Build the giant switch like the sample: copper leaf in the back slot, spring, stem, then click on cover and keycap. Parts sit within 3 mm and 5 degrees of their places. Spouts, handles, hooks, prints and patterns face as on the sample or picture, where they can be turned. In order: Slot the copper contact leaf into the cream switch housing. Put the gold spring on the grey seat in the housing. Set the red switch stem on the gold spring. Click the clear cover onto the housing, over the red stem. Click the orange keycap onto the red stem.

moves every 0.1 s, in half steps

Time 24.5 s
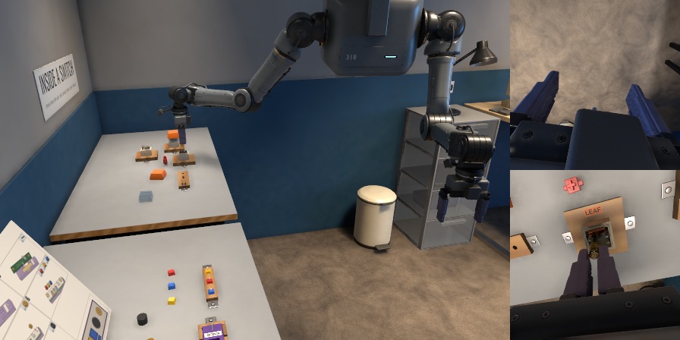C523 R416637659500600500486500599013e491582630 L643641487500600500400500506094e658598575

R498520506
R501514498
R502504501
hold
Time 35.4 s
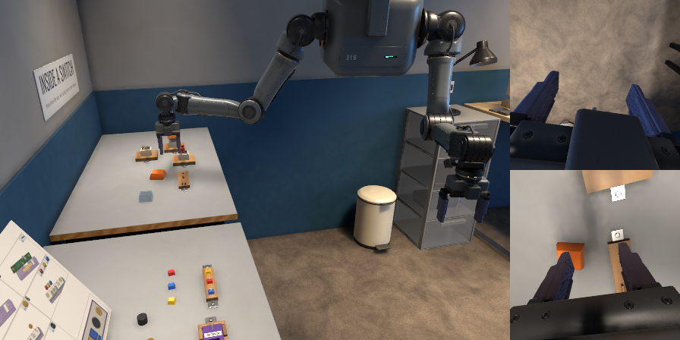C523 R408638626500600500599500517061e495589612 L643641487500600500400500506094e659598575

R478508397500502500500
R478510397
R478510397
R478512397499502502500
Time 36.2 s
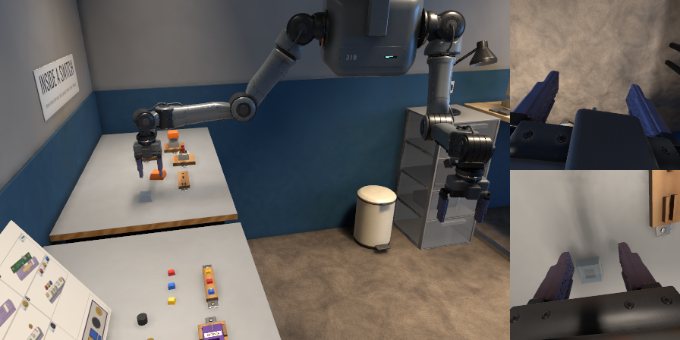C523 R398644580500600500599500515061e485581599 L643641487500600500400500506094e659598575

R483530423499502502500e472468461
R489534444
R496532471
R497522492
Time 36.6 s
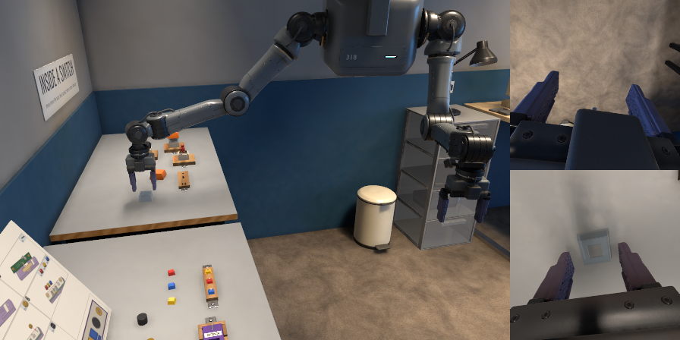C523 R396650567500600500599500514061e479574592 L643641487500600500400500506094e659598575

R499510502
R502504501
hold
hold
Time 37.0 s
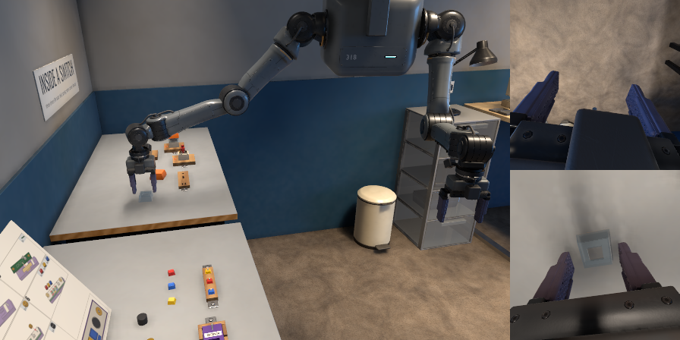C523 R395652567500600500599500514061e479574592 L643641487500600500400500506094e659598575

R500516500500502500500
R502534501
R502530501
R498520499500500500476
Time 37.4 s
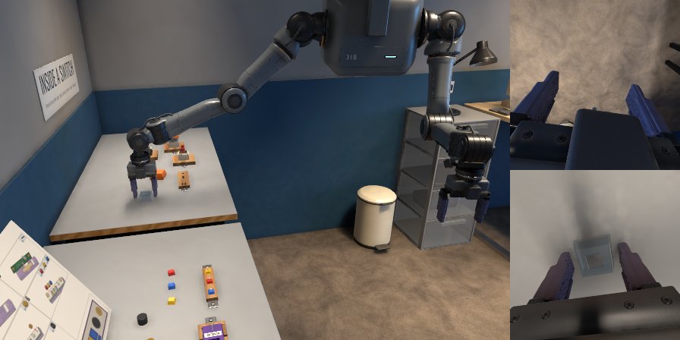C523 R396657567500600500599500513061e477572591 L643641487500600500400500506094e659598575

R498512499
hold
hold
hold
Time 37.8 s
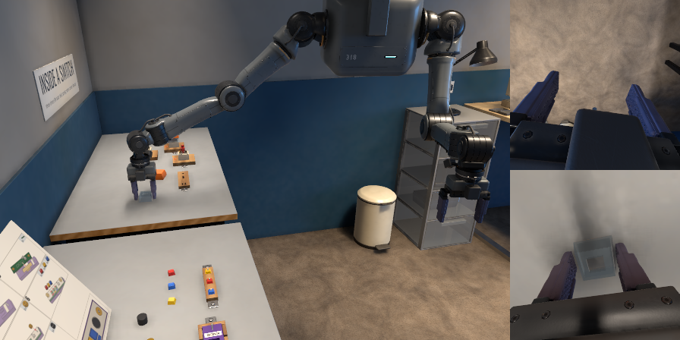C523 R395659567500600500599500513047e476570591 L643641487500600500400500506094e659598575

hold
hold
hold
hold
R500490500
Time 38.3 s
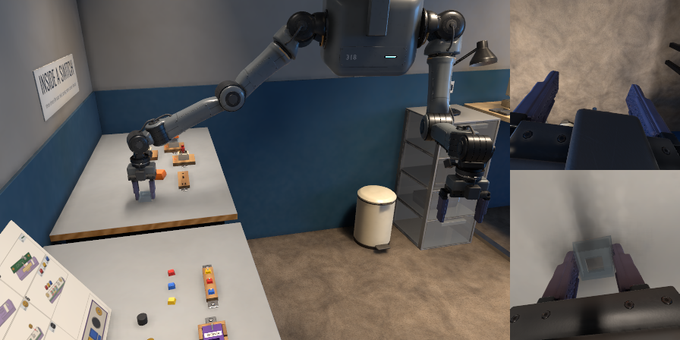C523 R395659567500600500599500513046e476570591 L643641487500600500400500506094e659598575

R501476503
R505460521
R509448544499498497500
R515450572
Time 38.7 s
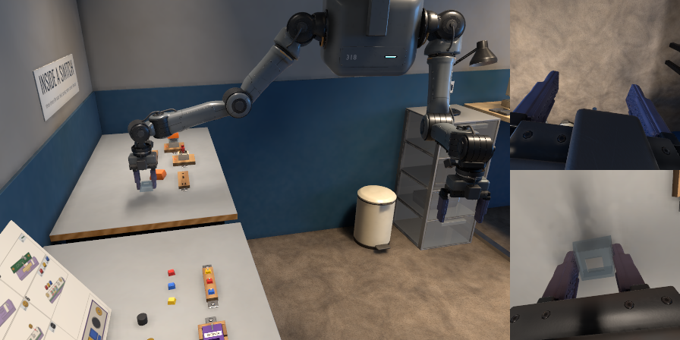C523 R397649573500600500599500513046e482577595 L643641487500600500400500506094e659598575

R520456592500498500500
R522466603
R523472606501498498500
R522474605501498498500
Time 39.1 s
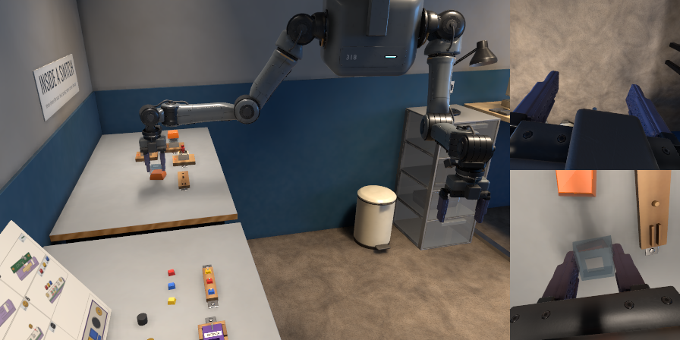C523 R402641596500600500599500515046e490585603 L643641487500600500400500506094e659598575

R522478605500498500500
R521482607500498500500
R521486607501498498500
R522486605503498499500
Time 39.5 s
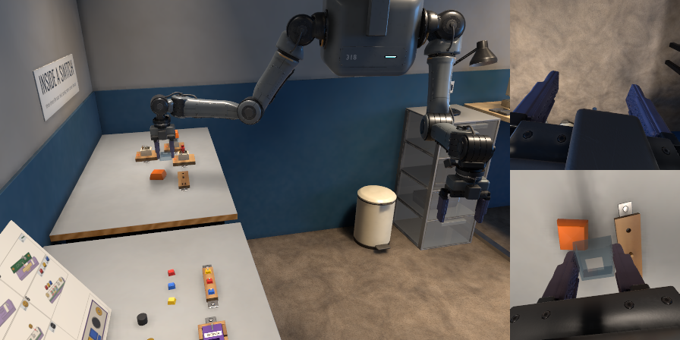C523 R406637620500600499599500516046e494588610 L643641487500600500400500506094e659598575

R523488606502498501500
R523490606500498500500
R521492607501498498500
R519494606500498500500
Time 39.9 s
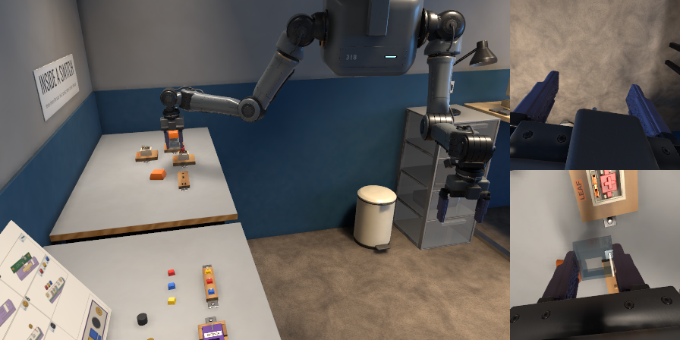C523 R411635643500600500598500518046e496588617 L643641487500600500400500506094e658598575

R520500602500496500500
R520508587
R514514568502498501500
R508528535
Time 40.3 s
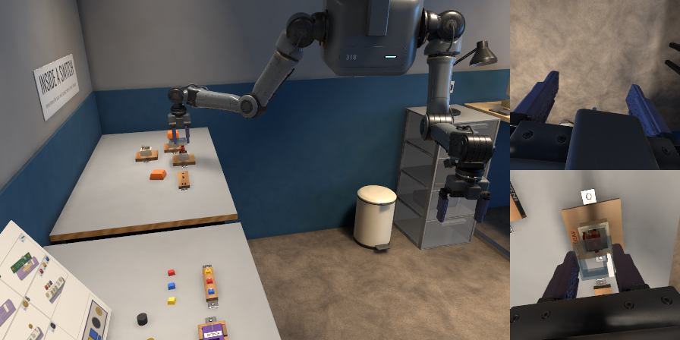C523 R415638661500600500598500520046e496587625 L642641487500600500400500506094e658598575

R503538510
R500528500
hold
hold
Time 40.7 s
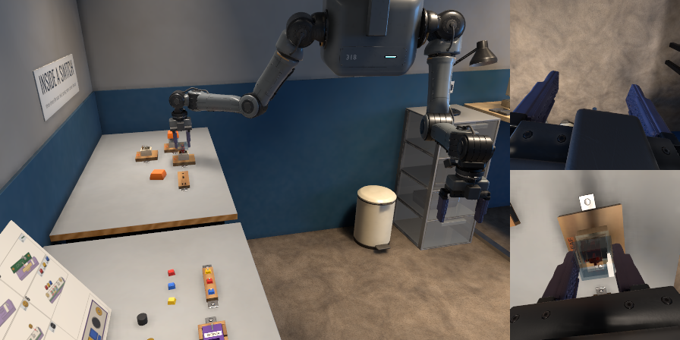C523 R415642661500600500598500520046e497587627 L643641487500600500400500506094e659598575

hold
R501512496
R501524496
R501524498
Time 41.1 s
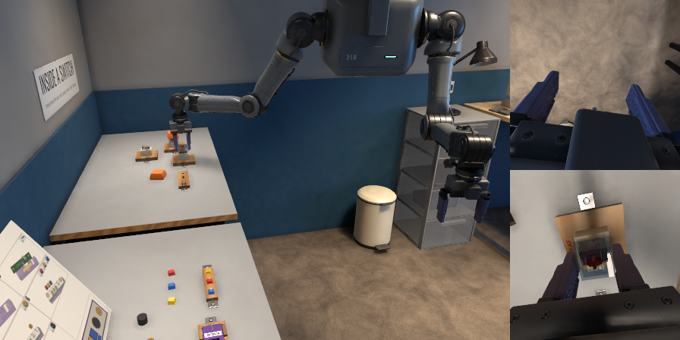C523 R415646661500600500598500520046e497587628 L643641487500600500400500506094e659598575

R498516499
R498512499
R500514500
R503516497
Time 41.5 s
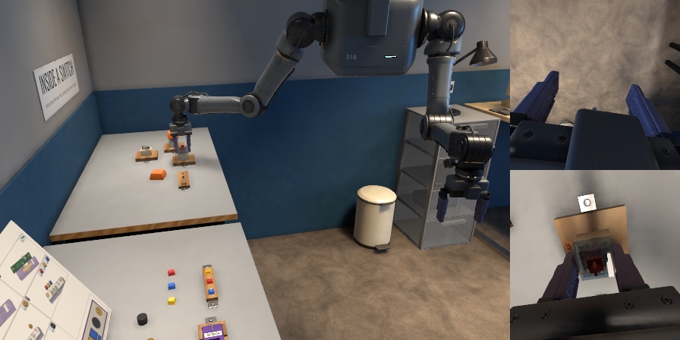C523 R415648661500600500598500520046e497587629 L642641487500600500400500506094e659598575

R503518497
R503522497
R503524497
hold
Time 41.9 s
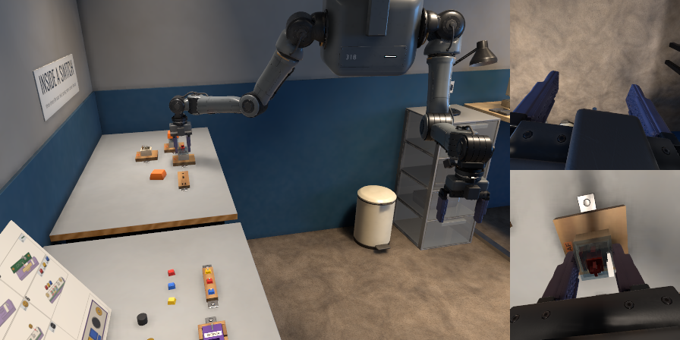C523 R415648661500600500598500520046e497586629 L642641487500600500400500506094e659598575

hold
R503522497
hold
R503520497
R501512496
R501504498
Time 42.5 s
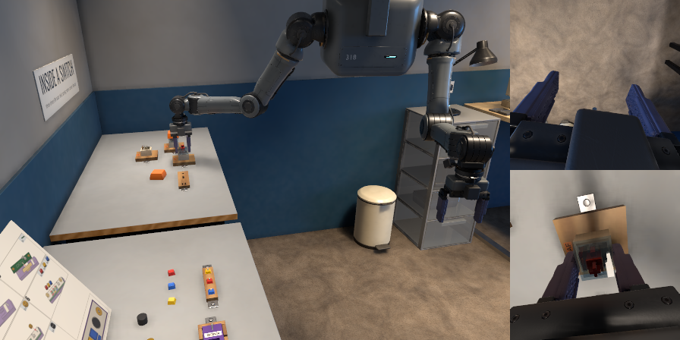C523 R415648661500600500598500520046e497587629 L642641487500600500400500506094e659598575

R501500498
R501498498
R501496498
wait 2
R501498498500500500512
R501500498
hold
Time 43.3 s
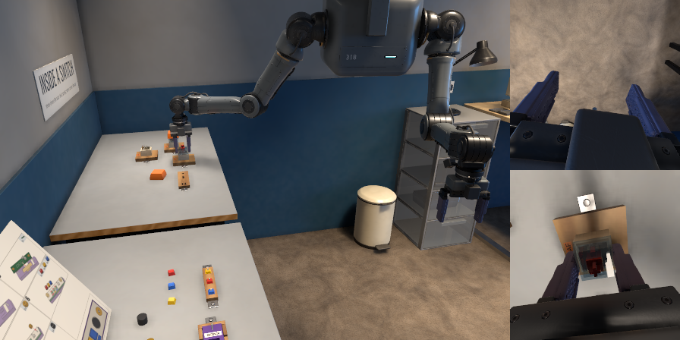C523 R415648661500600500598500520046e497587629 L642641487500600500400500506094e659598575

hold
hold
hold
hold
hold
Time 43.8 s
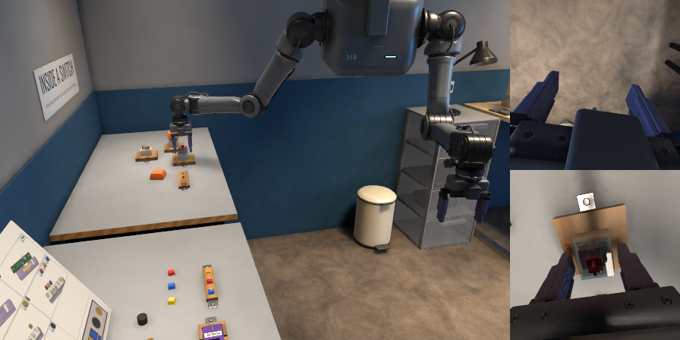C523 R415648661500600500598500520058e497587628 L643641487500600500400500506094e659598575

hold
R500472500
R499442497500500500512
R494434489500502500500
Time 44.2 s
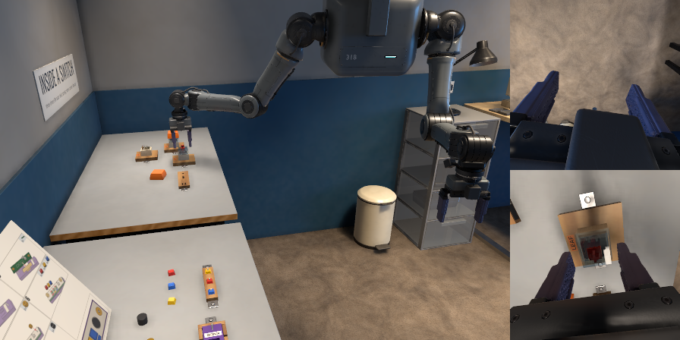C523 R415640660500600500598500520058e497587627 L643641487500600500400500506094e659598575

R488442476498506499500
R477458448498512499500
R467474425501514498500
R461496412501512498500
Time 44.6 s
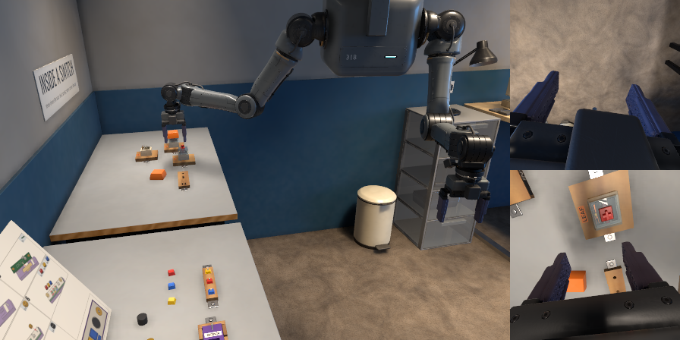C523 R409632648501600500599499512070e493586621 L643641487500600500400500506094e659598575

R460516409500512500500
R461528412500512500500
R461536412500512500500
R462544416499512502500
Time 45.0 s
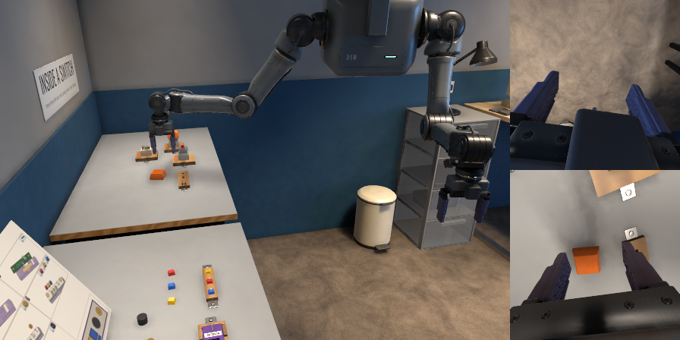C523 R400639628501600500600499502070e489584616 L643641487500600500400500506094e659598575

R465548424499512502500
R477550444499512502500
R484548464499510502500
R494538483
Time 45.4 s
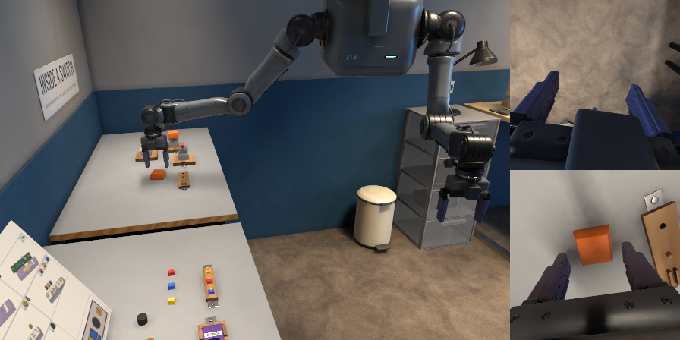C523 R396649617501600500600499494070e485581614 L643641487500600500400500506094e659598575

R498524495
R500512500
hold
hold
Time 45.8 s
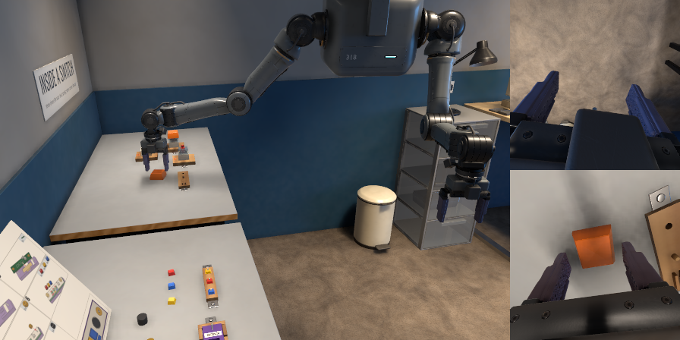C523 R395652617500600500600500494070e484580614 L643641487500600500400500506094e659598575

R499518502
R499536502
R499534502
R499520502500500500475
